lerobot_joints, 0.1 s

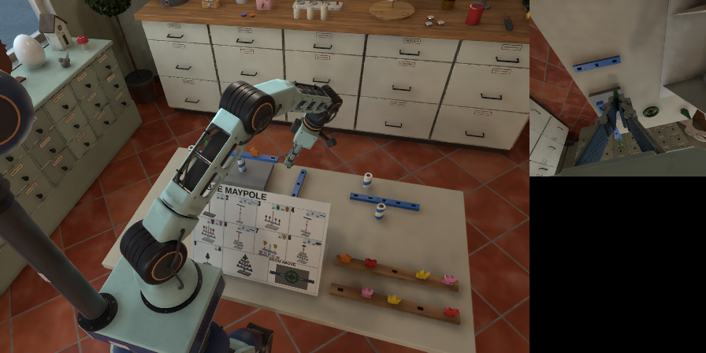R joints 29 51 6 72 19 69 56, 581 -152 186, 0 41 -91, -100 -1 0, 7. Torso joints 372. Base. Camera -293 -397 1065, 64 25 -72, 29 -95 -8
{"j1.pos": 29.1, "j2.pos": 51.4, "j3.pos": 5.5, "j4.pos": 72.1, "j5.pos": 18.7, "j6.pos": 68.7, "j7.pos": 55.6, "grip.pos": 5, "t1.pos": 371.6, "forward.pos": 0.0, "left.pos": 0.0, "turn_left.pos": 0.0}

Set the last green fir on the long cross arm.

{"j1.pos": 24.4, "j2.pos": 53.0, "j3.pos": 5.9, "j4.pos": 67.3, "j5.pos": 19.3, "j6.pos": 69.7, "j7.pos": 60.7, "grip.pos": 0, "t1.pos": 371.6, "forward.pos": 0.0, "left.pos": -0.2, "turn_left.pos": 0.0}
